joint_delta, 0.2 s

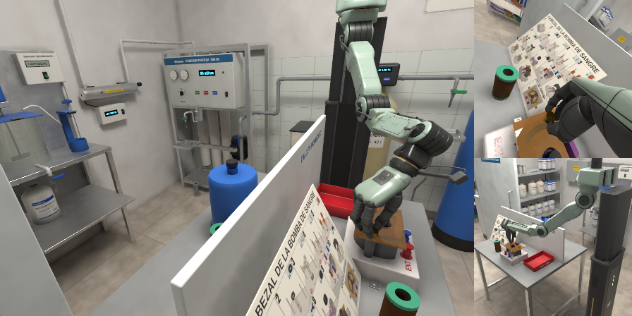R joints -21 43 52 -35 -83 72, 780 147 148, 0 0 -100, 63 -77 0, 12, tips 13 40 147, 33 74 150, 7 69 149, -13 52 68. Torso joints 737. Base. Camera 1381 85 576, -80 -46 -38, -47 88 -5

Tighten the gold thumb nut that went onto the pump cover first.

R500505491502504501502t501499500i500503500m501502500r500500500 B500500500
